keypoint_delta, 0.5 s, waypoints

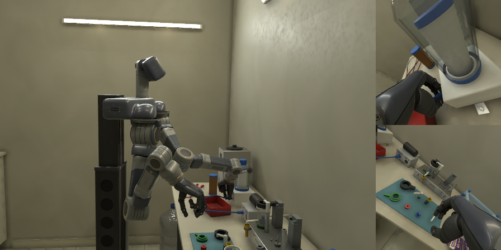R 22 428 1061, 1 100 0, 99 -1 14, 23, tips 15 28 124, 24 66 126, 7 66 125, -10 40 66, -21 40 59. L 240 576 1663, 6 100 4, 32 2 -95, 7, tips 12 -37 122, 24 -59 126, 5 -59 126, -10 -43 56, -22 -41 51. Base. Camera 622, 0 10 99, 100 -2 0

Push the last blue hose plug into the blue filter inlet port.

R502501500504499500495499499t500500500i500500500m500500500l500500500 L513502489502499504508500491t509460475i493529485m499527484r500500500l500500500 B500500500
